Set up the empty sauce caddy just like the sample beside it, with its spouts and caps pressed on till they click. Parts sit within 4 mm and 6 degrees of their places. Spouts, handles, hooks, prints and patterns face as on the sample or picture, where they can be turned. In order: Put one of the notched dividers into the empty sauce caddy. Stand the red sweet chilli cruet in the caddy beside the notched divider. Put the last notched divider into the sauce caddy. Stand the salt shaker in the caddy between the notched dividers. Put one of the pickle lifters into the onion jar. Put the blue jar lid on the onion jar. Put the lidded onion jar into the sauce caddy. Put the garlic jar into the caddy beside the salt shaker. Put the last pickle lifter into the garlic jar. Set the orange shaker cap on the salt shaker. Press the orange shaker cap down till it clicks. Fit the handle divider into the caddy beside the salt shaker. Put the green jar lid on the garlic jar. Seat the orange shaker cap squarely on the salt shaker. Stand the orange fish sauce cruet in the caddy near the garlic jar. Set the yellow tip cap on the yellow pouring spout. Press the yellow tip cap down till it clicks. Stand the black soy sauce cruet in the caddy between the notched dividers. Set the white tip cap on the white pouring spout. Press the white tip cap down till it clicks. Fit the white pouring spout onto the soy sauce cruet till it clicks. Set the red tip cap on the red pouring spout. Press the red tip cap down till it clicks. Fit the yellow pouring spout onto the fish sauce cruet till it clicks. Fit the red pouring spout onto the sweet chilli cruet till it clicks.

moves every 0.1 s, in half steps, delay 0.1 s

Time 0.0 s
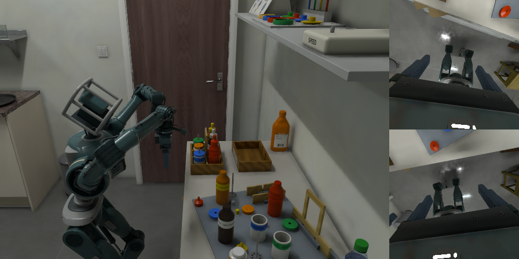C524 R466667545500600499506499400110e425625483 L449673613500600500506500400110e421631681

hold
R500496500 L500496500
R500484500e500484500 L500484500e500484500
R500470500e500468500 L500470500e500468500
R500458500e500458500 L500458500e500458500
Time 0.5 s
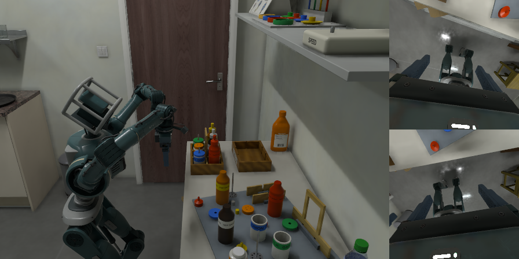C524 R467663545500600499506499400110e424621483 L449669613500600500506500400110e421628681

R500448500e500456502 L500448500e500456498
R500448500e500456502 L500448500e500456498
R500456500e500458500 L500456500e500458500
R500460500e500458500 L500462500e500458500
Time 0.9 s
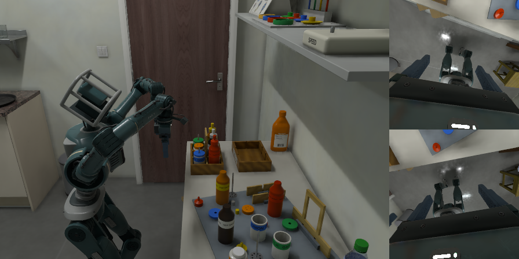C524 R467654544500600499506499400110e424614483 L449660613500600500506500400110e421621681

R500460500e500458500 L500460500e500458500
R500458500e500458500 L500458500e500458500
R500458500e500458500 L500458500e500458500
R500460500e500458500 L500460500e500458500
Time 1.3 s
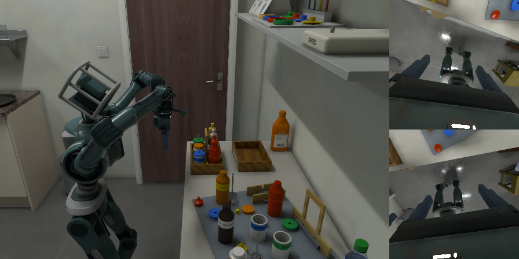C524 R467643544500600499506499400110e424603483 L449649613500600500506500400110e421609681

R500464500e500460498 L500464500e500460502
R500474500e502464496 L500474500e502466502
hold
hold
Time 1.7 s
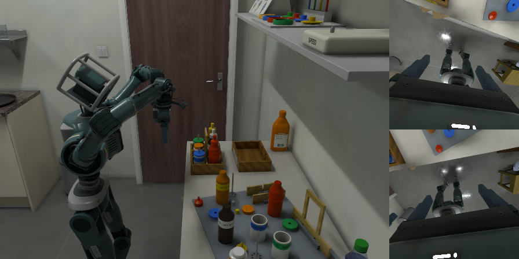C524 R466638545500600499506499400110e424597483 L449644613500600500506500400110e421603681

hold
hold
hold
hold
B502501505
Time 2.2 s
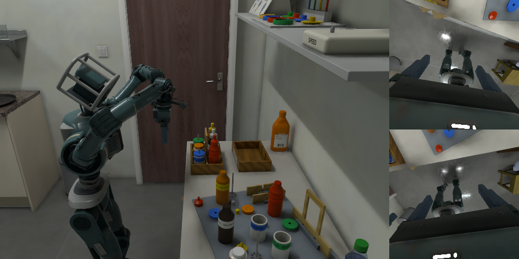C524 R466638545500600499506499400110e425596483 L449644613500600500506500400110e421603681

B505502513
B509503522
B513504531
B517505539
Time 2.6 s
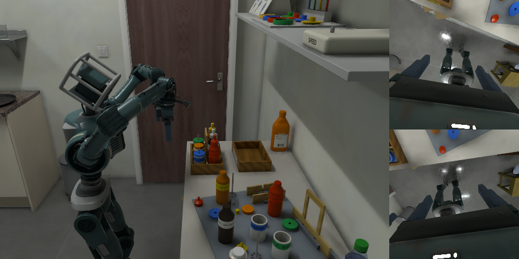C524 R470638550500600499511499401110e430596485 L450644618500600500511500401110e420603684

B520506547
B522508555
B525509562
B527510567
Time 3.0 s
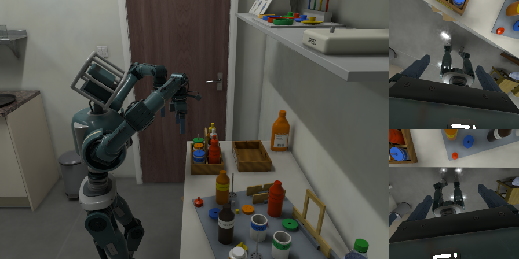C524 R484638573500600499528499404110e457596503 L452644636500600500528500404110e410603696

B529511572
B531512576
B533512579
B533512581
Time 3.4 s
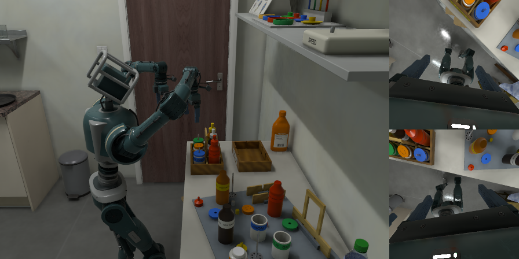C524 R495638605500600499549499413110e484596532 L450644660500600500549500413110e395603709

B533513583
B533513583
B533512581
B532512579
